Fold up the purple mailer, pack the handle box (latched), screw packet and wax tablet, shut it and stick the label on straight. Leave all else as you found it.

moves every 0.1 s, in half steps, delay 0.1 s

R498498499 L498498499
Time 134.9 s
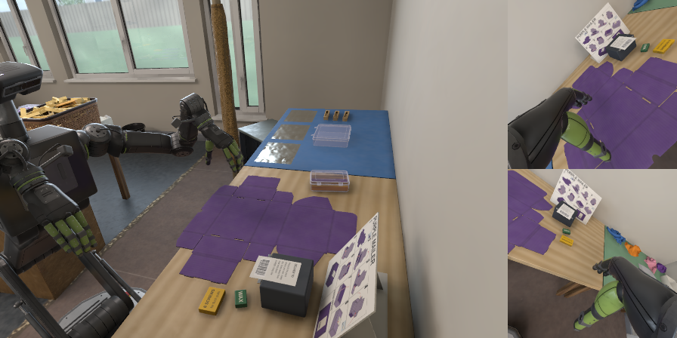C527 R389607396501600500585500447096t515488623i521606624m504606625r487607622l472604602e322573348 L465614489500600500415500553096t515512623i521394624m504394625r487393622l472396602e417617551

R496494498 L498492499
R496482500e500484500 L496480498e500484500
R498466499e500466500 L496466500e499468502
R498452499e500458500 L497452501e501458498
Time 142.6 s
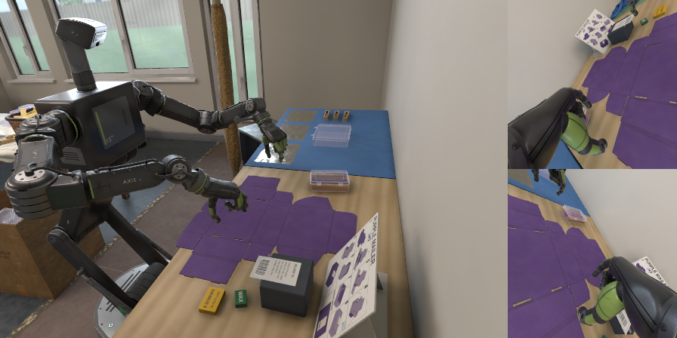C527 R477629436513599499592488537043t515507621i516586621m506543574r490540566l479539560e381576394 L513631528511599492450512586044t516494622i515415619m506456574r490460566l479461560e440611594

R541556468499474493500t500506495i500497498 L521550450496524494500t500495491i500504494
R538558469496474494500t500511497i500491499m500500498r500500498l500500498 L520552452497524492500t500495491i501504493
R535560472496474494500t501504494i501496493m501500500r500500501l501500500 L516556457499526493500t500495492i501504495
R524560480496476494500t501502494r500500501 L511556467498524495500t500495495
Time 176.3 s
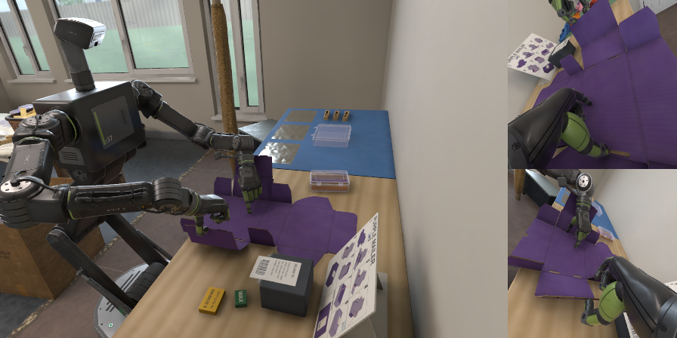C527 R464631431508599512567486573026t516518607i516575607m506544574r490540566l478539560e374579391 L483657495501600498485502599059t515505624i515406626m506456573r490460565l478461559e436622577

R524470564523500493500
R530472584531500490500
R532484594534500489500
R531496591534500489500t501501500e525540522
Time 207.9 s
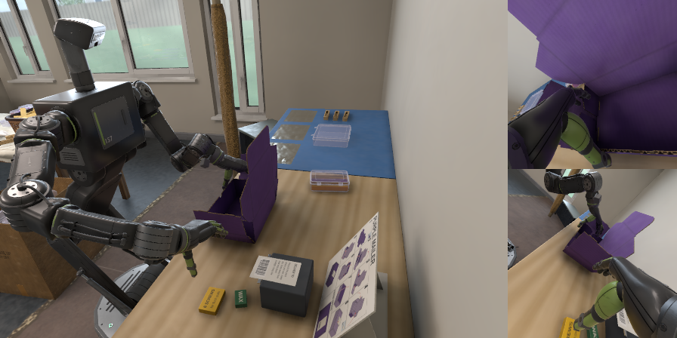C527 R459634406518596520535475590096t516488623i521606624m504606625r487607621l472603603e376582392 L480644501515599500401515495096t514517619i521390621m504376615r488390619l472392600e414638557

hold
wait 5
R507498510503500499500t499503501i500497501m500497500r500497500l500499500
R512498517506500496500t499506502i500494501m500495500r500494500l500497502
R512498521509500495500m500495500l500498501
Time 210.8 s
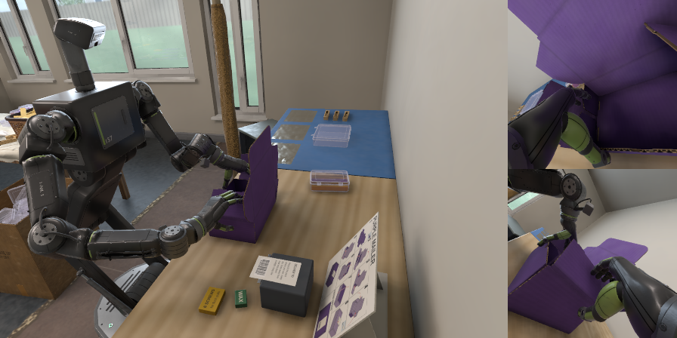C527 R476635447561563547525428564066t515507625i520589625m504588626r488588621l473590609e369615405 L480644501515599500401515495096t515515620i521391622m504375615r488390619l472392600e414638557

R505512522478506501500t501520498i500488500m500493499
R504514520471506502500t500492500i501499500m500501500
R503514517465504504500t499486501m500502501r500499500l499501500 Lt500499501
R503514517464502507500t500483501
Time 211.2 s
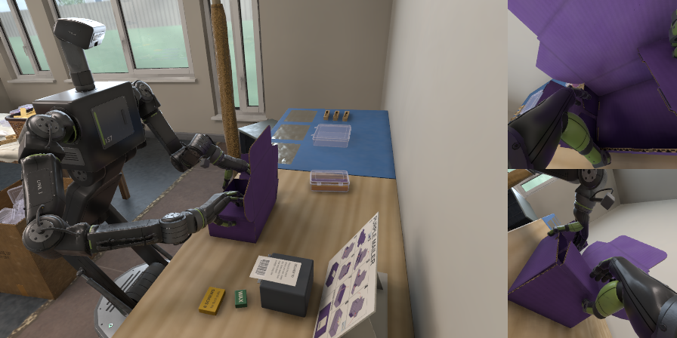C527 R477638450563571531529441576052t515517624i520583626m504584625r488587621l473589609e369612403 L480644501515599500401515495096t515515620i521391622m503375615r488390619l472392600e414638557

R502510514466504506500t500493500i501502500m500501500
R500506509479502503500t500499500
Rt500502500 Lt501499500i500499499r500501501
Lt501500499
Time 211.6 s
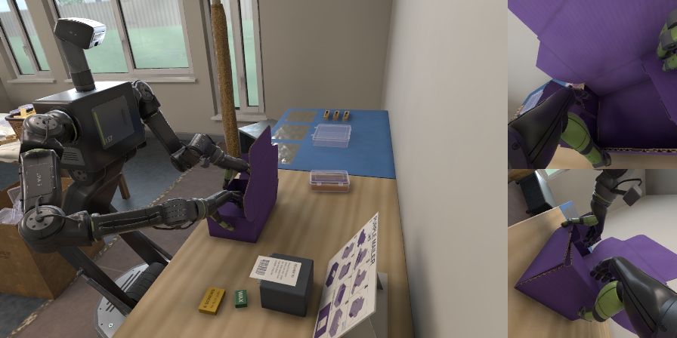C527 R477640452561578515532458585065t515506625i521587626m504586625r488587621l472590609e372603399 L480644501515599500401515495096t514517620i521391622m504375615r488390619l472392600e414638557

Lt501501499i500498499
R501500503497500501500t500503500i501501500m500497500r500497500l501496500 Lt500498501i500500501
R503504503490500502500t500506500i500496500m500498500r500495500l501494500e511478494 Lt501497502i500501501
R502508505482500505500
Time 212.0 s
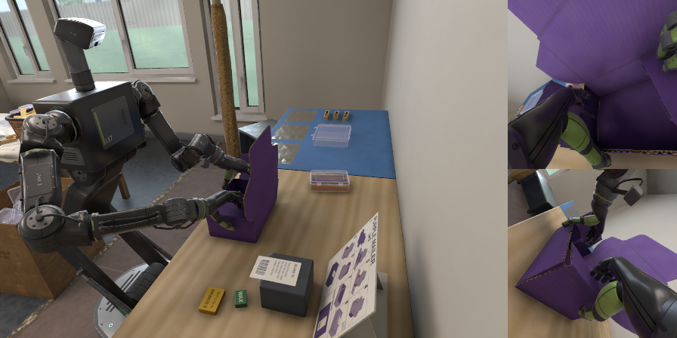C527 R477641452560579514533459585062t515509625i521587625m504585625r488585621l473587610e373602398 L480644501516599500401516495096t514517619i521389621m503375615r488390620l472392600e414638557

R502510505480500506500t500506500i500495500m500498500r500496500l500496499 Lm501510504
R503510503478500505500t500505500i500495500m500497500r500496500l499497499 Lt501496501
R503510503478500505500t500505500i500495500m500496500r500495500l500496500
R501510503478500505500t500505499i500495500m500495500r500495500l500496500 Lt501498501
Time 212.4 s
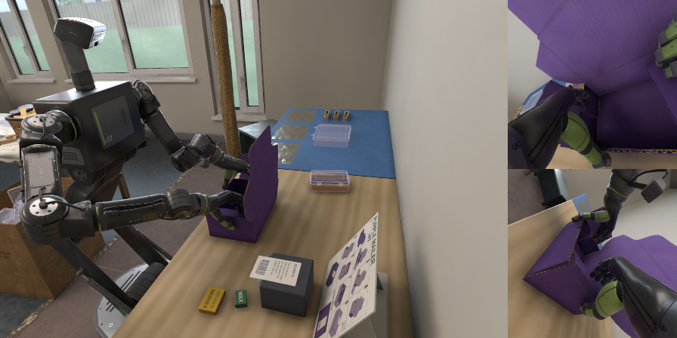C527 R477643452557582502534474591051t515516625i521583625m504582625r488580621l472581609e377595397 L480644501515599500401515495096t514516620i521391622m504374615r488390620l472392600e414638557

R501512503483500503500t500504499i500495500m500495500r500495500l500496500 Lt501500500i500499499
R502510501487500500500t500504499i500494500m500495500r500496500l500496500
R500510500487500499500t500504500i500495500m500496500r500496500l500496500
R498510499489502499500t500504500i500495500m500497500r500496500l500496500e507488499 Lt501497501i500501501
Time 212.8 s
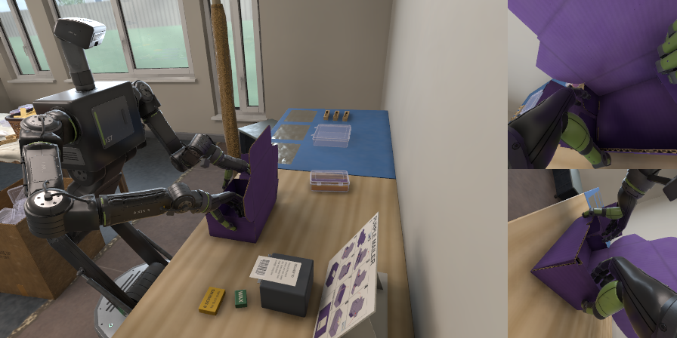C527 R477645452556582492534486593041t515520624i520577625m504576625r488574621l472576609e380591397 L480644501515599500401515495096t514516620i521390621m504375615r488390620l472392600e414638557

R499512497488502501500t501505499i500495499m500497499r500496500l500496500e508492502 Li500501501
R501510498488500501500t501505499i501495499m500496499r500496500l500496500e505500503
R500512500489500499500e505504504
R498510499490500498500t500503500i500497500e504500502
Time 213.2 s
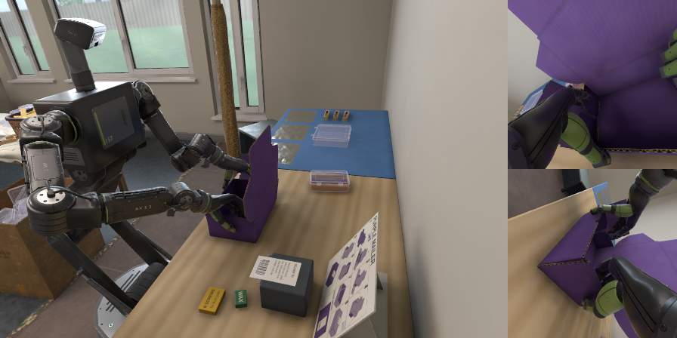C527 R477648451556582485535494593032t515525623i521572625m504572625r488569621l472571609e382590397 L480644501515599500401515495096t515515620i521391622m504375615r488390620l472392600e414638557

R498508499t500504500i500496500m500498500r500499500l500499500
R499506497496498498500t500505499i500496500m500498500r500499500l500498500
R502504496496498498500t501507499i500495500m500497500r500498500
R502506496496498498500t501507498i500493499m500496499r500497500l500497500
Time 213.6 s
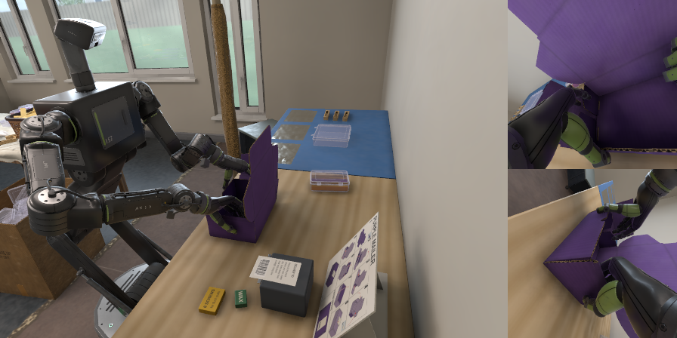C527 R477649450557580482534497594026t515529623i521571625m504569624r488567621l472569609e382590397 L480644501515599500401515495096t515515620i521391622m504375615r488390620l472392600e414638557

R500506496496498498500t501507499i500492499m500497500 Lt501500500
R500508496496500498500t501509498i500491498m500496499r500498500l500498500 Li500499500
R501510494496500498500t501509498i500490498 Lt500501500
R501510494496498498500t501510497i500490498m500496499r500498500l500498500
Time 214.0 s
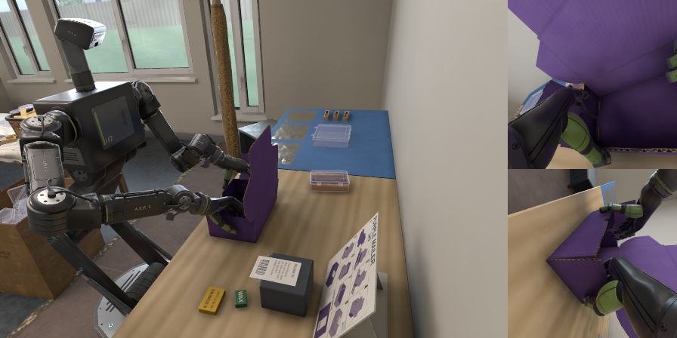C527 R477650449559578481533498594022t515531623i521569625m504567624r488564621l472566609e382590397 L480644501515599500401515495096t515515620i521390622m504375615r488390620l472392600e414638557

R502512492496498498500t502511497i500489498m500496499 Lt500501500
R500512491496500498500t502511497i500489498m500495499 L498514504501500503500t500501499i500499499m500509504
R500514491496500498500t502512497i500488497m500495499 L497510503502500496500t500502499
Rt503512497i500487497m500494499r500499500l500499500 L497506503503500493500
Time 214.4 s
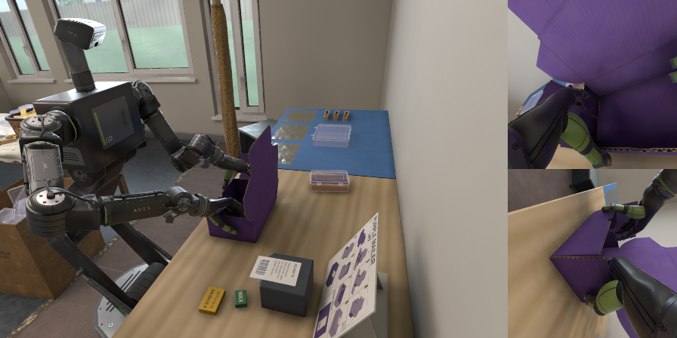C527 R476651449561577480532499595016t515534622i521567625m504565624r488563621l472565609e381591397 L480644501518598501402518495096t515517619i521389621m505376615r488390620l472392600e414638558

R501510494497500501500t503513496m500494499r500498500 L497502501502500490500t500499501
R501508494t503514495i499488497m500494498l500498500 L497498501501500487500t500495502i500502501m499507503
Rt503515495i499487497m500494498r500498500 L497494501501500487500
Rt504516495m501493498 L499496502502498492500t501504498i500497498m500502502r500494496l500496497
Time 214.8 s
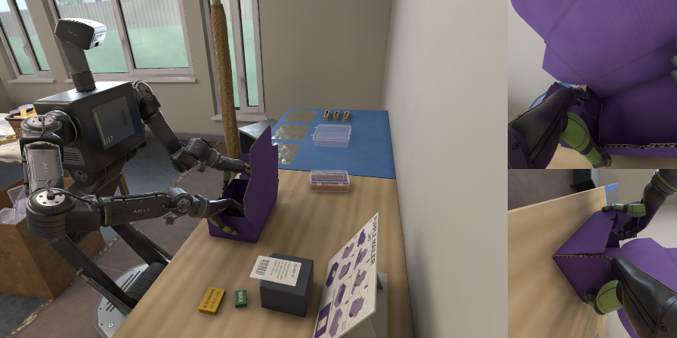C527 R477651448561576480531500595012t514536622i521564624m504563624r488561621l472563609e381591397 L480644501526597502404526496096t515516620i521390621m504384619r488390620l472392600e413639560

Rt505517494i500487496r500498500l500499500 L499498502500500496500t501507497
Rt505518493i500486495m500492497r500496499l500498500 Lt501508497i500496498l500496497
Rt505520493i500485495 L499498502500500500500t500502499
hold
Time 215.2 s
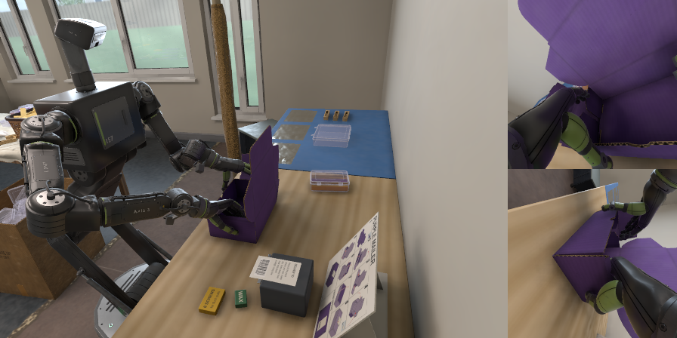C527 R477651448561576480531500595010t514537622i521563624m504562624r488560622l472561609e381591397 L480644501529596502404529496096t516522618i521386619m504385620r488385617l472389598e412639560

Rt506522491i499484495m501491497r500496498 Ll500499499
R499498502500500500500
Rt506524489i499482493m501490496l501498500
Rt506526488i499482493m500489495
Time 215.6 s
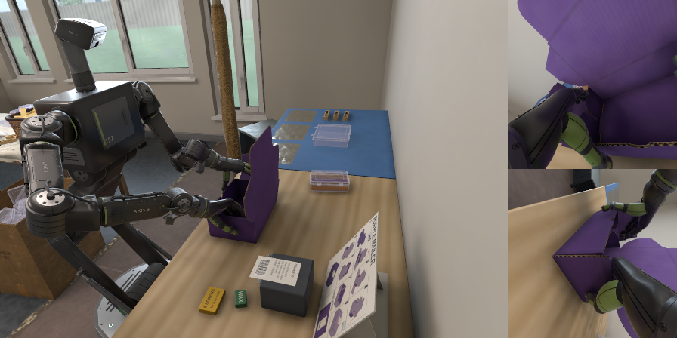C527 R477651448561576480531500595009t515537622i521562625m504561625r487559621l472560609e381590397 L480644501528596502404528496096t515521618i521386619m504385621r488385616l472390598e412639560

hold
hold
R500502500 L497498503
R498506499 L494496504
R496508498500502500500 L493496506
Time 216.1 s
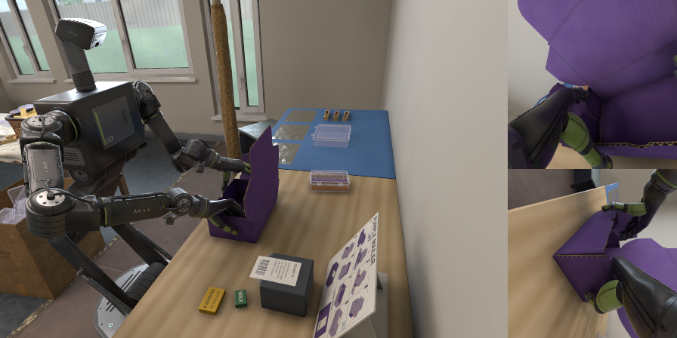C527 R477651448561576480531500595008t514537622i521562625m504560625r487559621l473559609e381590397 L480643501528596502404529496096t515521618i521386619m504385621r488385616l472390598e412639560

hold
R498506499
hold
Rt508525489i499482493r501496499
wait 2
L497496501
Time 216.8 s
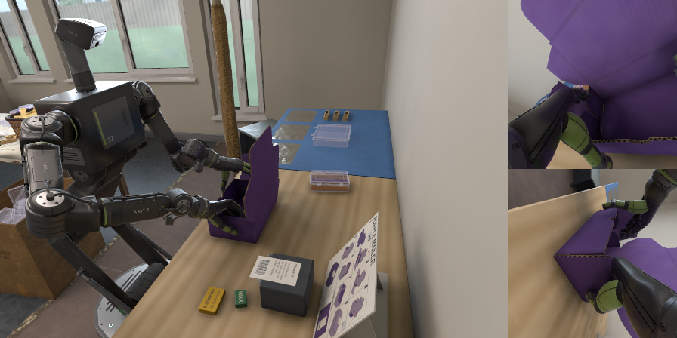C527 R477651448562576480532500595007t514538622i521561625m504560624r488559621l473559609e380591397 L479643501528596502404529496096t515521618i521386619m504385621r488385616l472389598e412640561

L495496502
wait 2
L499498502
hold
R498516499t508521492i499484494
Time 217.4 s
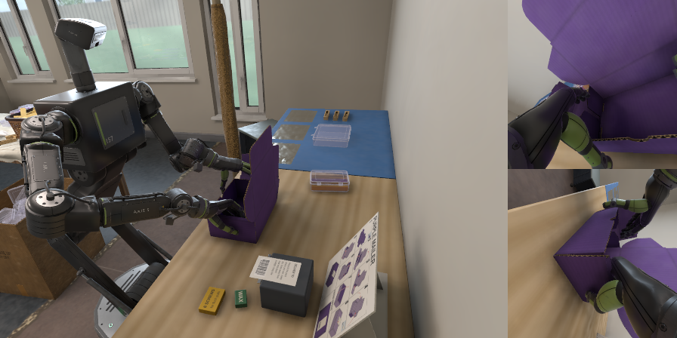C527 R477651448562576480532500595007t514538622i521561625m504560624r488559621l473559609e380591397 L478643502528596502404529496096t515521618i521386619m504385621r488385616l472389598e411640561

R501536498t508518493i499486495m501491496
R501548498t508516495i499488496r500497499
R499540497t503517493i500493498m500497500r500499500
Rt502517493i500495498
